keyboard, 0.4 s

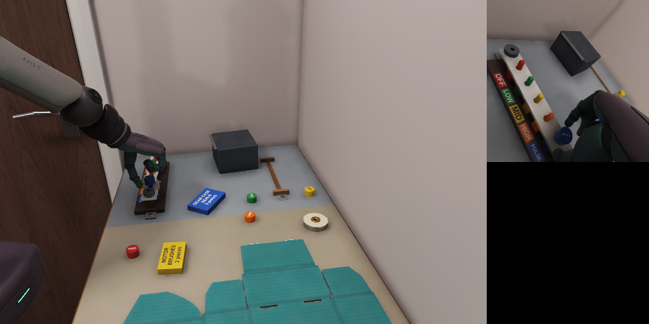R -231 418 751, 0 100 1, 80 0 60, 21, tips 15 22 124, 15 72 125, 7 44 73, -10 40 63, -21 39 58. Base. Camera 483, -1 45 89, 100 3 0

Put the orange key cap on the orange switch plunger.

> d2 r21 s1 x1 middle 0 -1 1 ring 0 0 2 little 0 0 1
